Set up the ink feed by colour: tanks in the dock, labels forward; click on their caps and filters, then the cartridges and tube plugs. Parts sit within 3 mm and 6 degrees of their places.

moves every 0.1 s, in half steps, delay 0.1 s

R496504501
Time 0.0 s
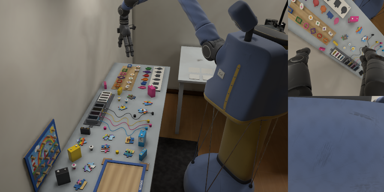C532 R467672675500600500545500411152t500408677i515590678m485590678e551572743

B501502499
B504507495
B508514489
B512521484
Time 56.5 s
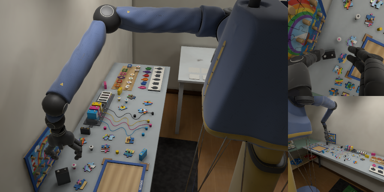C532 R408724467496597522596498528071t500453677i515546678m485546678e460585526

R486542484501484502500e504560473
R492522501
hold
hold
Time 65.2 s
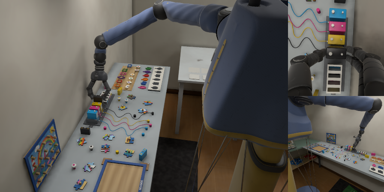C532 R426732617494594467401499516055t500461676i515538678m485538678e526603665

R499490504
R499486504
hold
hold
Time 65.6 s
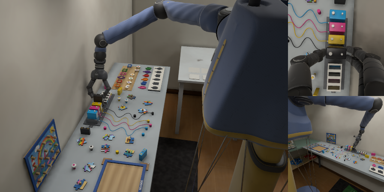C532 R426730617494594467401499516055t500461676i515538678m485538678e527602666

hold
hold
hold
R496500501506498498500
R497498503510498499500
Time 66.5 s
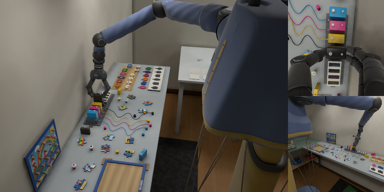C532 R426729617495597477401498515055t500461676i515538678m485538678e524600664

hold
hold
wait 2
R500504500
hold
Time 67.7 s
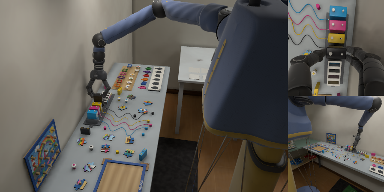C532 R426730617496597477401499515055t500461676i515538678m485538678e523600663

R499516503
R497514503
R499514503
R498514501
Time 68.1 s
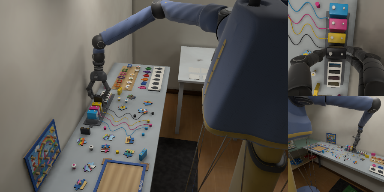C532 R426732617496597477401499515055t500461676i515538678m485538678e522602663

R498516501
R499516503
R499516503
R499516503
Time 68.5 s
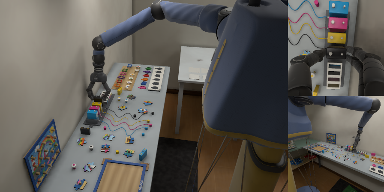C532 R426735617496597477401499515055t500461676i515538678m485538678e522603663

R499516503
R499514503
R499514503
R499516503
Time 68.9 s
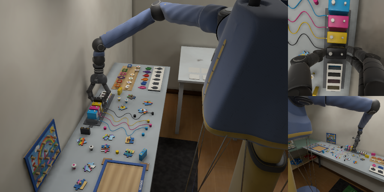C532 R426737617496597477401499515055t500461676i515538678m485538678e522604662

R499516503
R499516503e500496500
R499512503
hold
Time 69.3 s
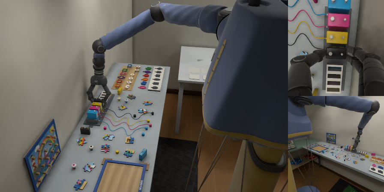C532 R426739617496597477401499515055t500461676i515538678m485538678e521605662

R499504503
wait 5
Rt500509498i500493499m500492498
Rt500501500i500499500m500499500
Rt500499500i500501500m500501500
Rt500498500i500503500m500503500
Rt500497500i500504500m500504500
Rt500493500i500507500m500507500
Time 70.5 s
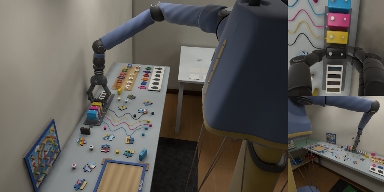C532 R426739617496597477401499515059t500459677i515541678m485541678e521605662

Ri500505500m500505500
hold
hold
hold
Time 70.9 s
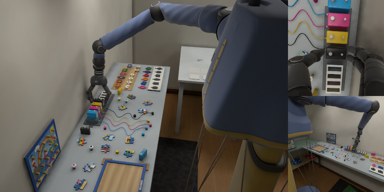C532 R426739617496597477401499515071t500453677i515546678m485546678e521605662

R499494503
R499472503
R503452501
R513440500
R516448499
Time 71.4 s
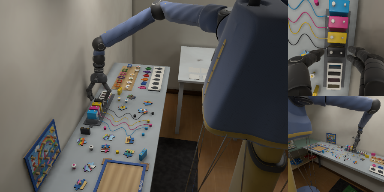C532 R427732617495597477401499515071t500453677i515546678m485546678e524601664

R511474501
hold
hold
hold
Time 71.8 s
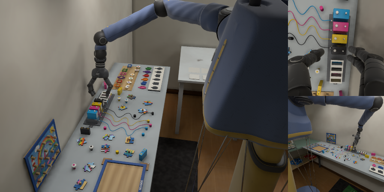C532 R429726616495597477401499515071t500452677i515546678m485546678e526599666

hold
hold
R501502504
hold
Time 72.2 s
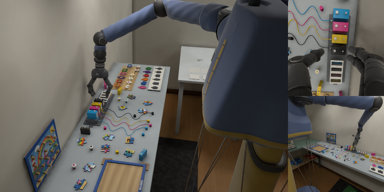C532 R429726616496597477401499515071t500452677i515546678m485546678e526599666

hold
hold
R514508497502494499500t500508500i500493500m500492500
R535512490503484501500t500512500i500488500m500488500
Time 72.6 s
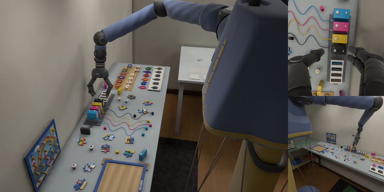C532 R430726616496597478401499514069t500454677i515545678m485545678e527599666

R566518482505466503500t500512500i500488500m500488500e527488518
R591524475509450501500t500512500i500488500m500488500e532482519
R600524470511440502500t500512500i500488500m500488500e527482516
R598524471511436502500t500512500i500488500m500488500e529486516
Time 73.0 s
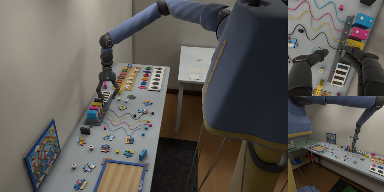C532 R448730611500599483402497481038t500469677i515530678m485530678e532597669

R596526472510434505500t500501500i500499500m500499500e526492514
R596528472508434506500t500505499i500496499m500496499e531492517
R596528472508434506500t500504500i500496500m500496500e534496518
R599532473507436508500e535504516
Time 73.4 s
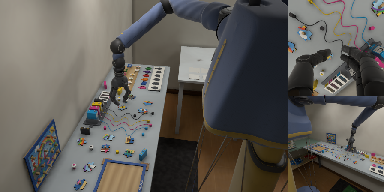C532 R466734605501600490419495442027t500475676i515525678m485525678e536596672

R596544472505440509500i500496500m500496500e534512514
R587554477504448507500t500505499i500496499m500496499e532518514
R557554483501466504500t500501500i500498500m500499500e517520507
R529546492501484502500
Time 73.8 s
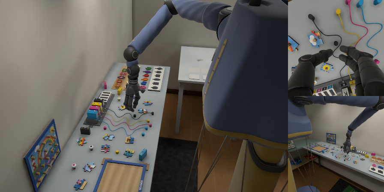C532 R486744599498600495450494413016t500481676i515519677m485519678e543599675

R508526499
R503512501t500499500
R499504503t500499500
hold
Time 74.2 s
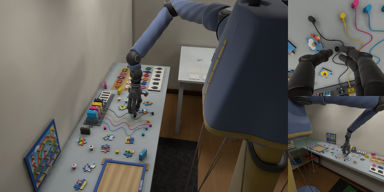C532 R487747599497600495452494412018t500479677i515519678m485520678e543601675

hold
hold
R497504503500490500500
R496506501500478500500
R498510501499476498500
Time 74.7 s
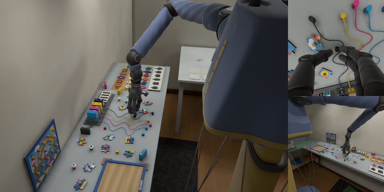C532 R487747599498600495456494410018t500479677i515519678m485520678e543601674

R499514503499480498500
R499522503500488500500
R499528503
R499526503
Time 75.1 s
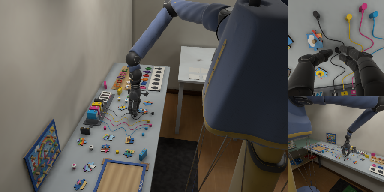C532 R487750599499600495468495405018t500479677i515519678m485520678e542603674

R499520503498500501500
hold
R499506503
hold
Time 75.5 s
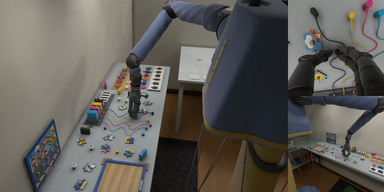C532 R487753599498600494468494405018t500479677i515519678m485520678e542604673

hold
Rt500505500i500495500m500495500
hold
Rt500505500i500495500m500495500
Rt500505500i500495500m500495500
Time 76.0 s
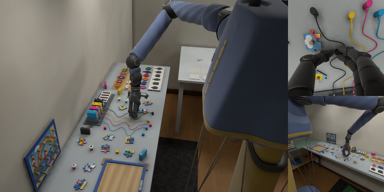C532 R487753599498600494468494406010t500483677i515515678m485516678e542604673

Rt500505500i500495500m500495500
Rt500499500i500495500m500499500
Rt500499500i500494500
Ri500494499
